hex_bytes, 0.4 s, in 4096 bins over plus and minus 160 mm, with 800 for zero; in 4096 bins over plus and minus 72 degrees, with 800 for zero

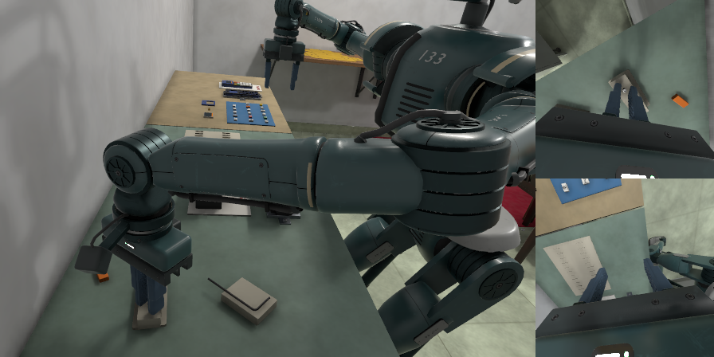R 61 236 1059, 1 100 0, 99 -1 11, 64. L -120 387 359, 0 100 0, -85 0 53, 14. Base. Camera 417, 5 46 89, 99 -11 0

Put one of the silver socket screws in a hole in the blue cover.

8008008008008008006A0800800800800800800FFE800800800
